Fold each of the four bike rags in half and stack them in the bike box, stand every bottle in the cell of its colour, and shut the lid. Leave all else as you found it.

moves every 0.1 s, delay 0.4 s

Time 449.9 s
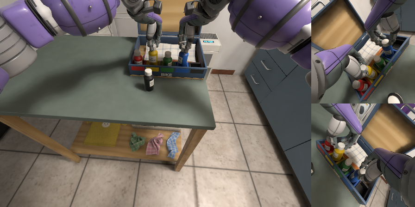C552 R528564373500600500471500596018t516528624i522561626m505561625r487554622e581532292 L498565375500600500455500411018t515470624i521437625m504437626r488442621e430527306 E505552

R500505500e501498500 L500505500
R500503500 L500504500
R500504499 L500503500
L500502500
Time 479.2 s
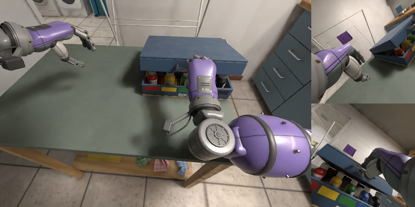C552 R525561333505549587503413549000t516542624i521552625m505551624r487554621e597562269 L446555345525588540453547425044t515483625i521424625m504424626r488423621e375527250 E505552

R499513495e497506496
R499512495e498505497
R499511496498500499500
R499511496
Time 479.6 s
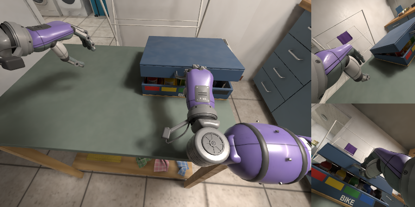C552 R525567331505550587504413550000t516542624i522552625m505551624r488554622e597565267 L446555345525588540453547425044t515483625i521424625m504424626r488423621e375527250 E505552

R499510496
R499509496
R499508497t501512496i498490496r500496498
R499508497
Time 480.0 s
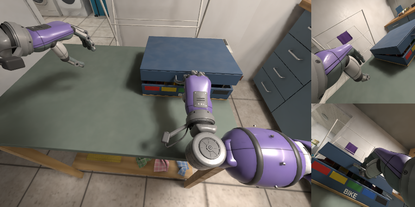C552 R525572331505551586503414551000t516542624i522552625m505550624r488553621e597566265 L446556345525588540453547425044t515483625i521424625m504424626r488423621e375527250 E505552

hold
hold
Rt502513495i499489495
hold
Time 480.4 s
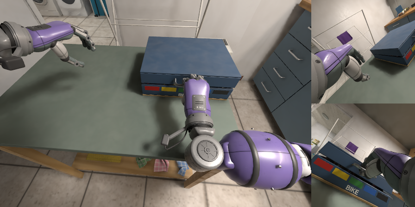C552 R525574330505551586503414551000t516542624i522552625m505550624r487553621e597568264 L446555345525588540453547425044t515483625i521424625m504424626r488423621e375527250 E505552

hold
R499503497
R499504497
R499505497
R499505497
R499505497
hold
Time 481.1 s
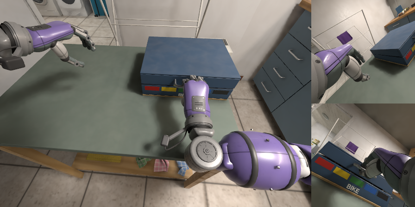C552 R525575330505551586503414551000t516542624i522552625m505550624r487553621e597568264 L446555345525588540453547425044t515483625i521424625m504424626r488423621e375527250 E505552

hold
R500504498t501506498i499494498m500499499r501498499
Rt500499500i500499500m500499500r500499500
R499503497i500501500m500501500r500501500
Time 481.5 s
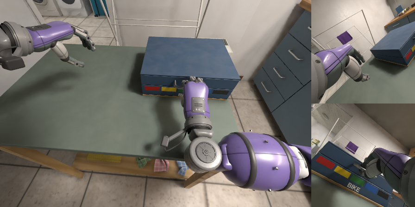C552 R525576330505551586503414551000t516542624i522552625m505550624r487553621e597569264 L446555345525588540453547425044t515483625i521424625m504424626r488423621e375527250 E505552

R499502497t500498500i500501499m500502500r500502500
R500502498t500498500i500501499m500503500r500502499
R500502499499501500500t500497500i500502500m500503500r500502499
Rt500491500i500509500m500509500r500508500
R500502499t500490500i500512500m500510500r500507500
R500501497i499508500m500510501r501509500
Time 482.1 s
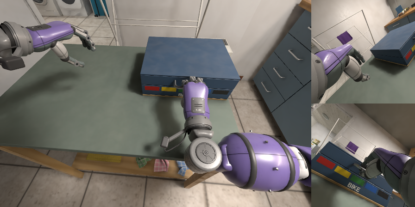C552 R525576330505551586503414551000t515540624i522555625m504552624r487555622e597569264 L446555345525588540453547425044t515483625i521424625m504424626r488423621e375527250 E505552

R500499496m500505501r500504500
R500497494
R500496493i500499500r500499500
R500496493e501498501
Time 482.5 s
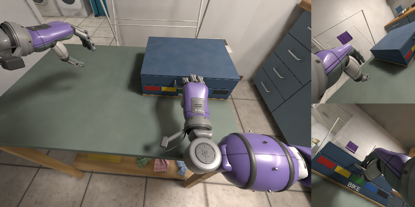C552 R525576330506551586504414551016t515532624i522564625m504562624r487563621e596569264 L446555345525588540453547425044t515483625i521424625m504424626r488423621e375527250 E505552

R500496492e501497501
R499495491
R499494489
R499493488
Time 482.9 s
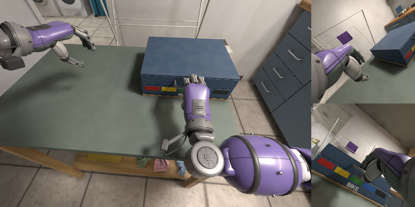C552 R525575327506552586504414551021t515529624i521565625m504565625r487565621e597569263 L446555345525588540453547425044t515483625i521424625m504424626r488423621e375527250 E505552

R499493488
R500496493
hold
hold
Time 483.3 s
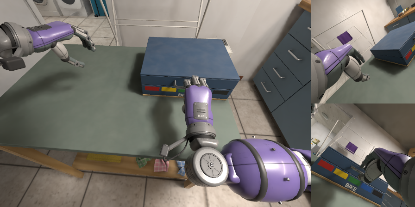C552 R525573323506552585504414551020t515529624i521565625m504565625r487565621e597569263 L446556345525588540453547425044t515483625i521424625m504424626r488423621e375527250 E505552

hold
hold
hold
R499501500
R499502500
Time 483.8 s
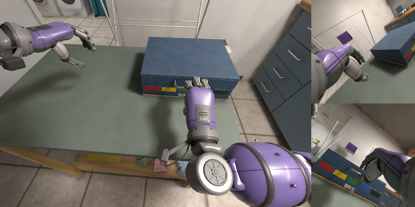C552 R525571320506552585504414551020t515529624i521565625m504565625r487565621e597570263 L446556345525588540453547425044t515483625i521424625m504424626r488423621e375527250 E505552

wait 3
Rt500494500i500506500m500505500r500506500
Rt500489500i500511500m500511500r500511500
Rt500484500i500516500m500514500r500514500
Rt500486500i500513500m500513500r500512500
Rr500508500
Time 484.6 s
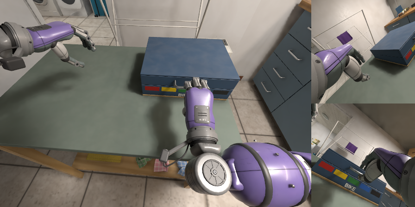C552 R524572320506552585504414551020t515529624i521565625m504565625r487565621e596570263 L446556345525588540453547425044t515483625i521424625m504424626r488423621e375527250 E505552

hold
Rr500502500
hold
hold
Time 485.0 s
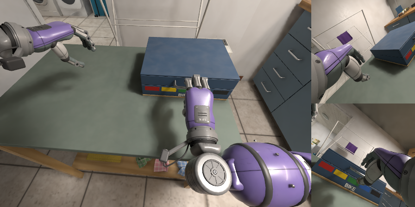C552 R524572320506552585504414551050t515515624i521580625m504579625r487579621e596570263 L446556345525588540453547425044t515483625i521424625m504424626r488423621e375527250 E505552

hold
B497500500
B488500500
B474500500
B459500499
B449499499
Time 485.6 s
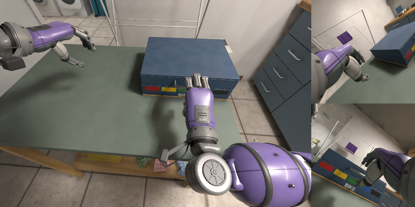C552 R524572320506552585504414551057t515510624i521583625m504582625r487583621e596570263 L446556345525588540453547425044t515483625i521424625m504424626r488423621e375527250 E505552

B442499499
B442500500
B448500500
B457500500
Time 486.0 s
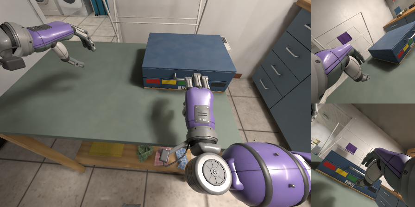C552 R524572320506552585504414552057t515510624i521583625m504582625r487583621e597570265 L446556345525588539453547425044t515483625i521424625m504424626r488423621e376527252 E505552

B471500499
B486500499
hold
hold
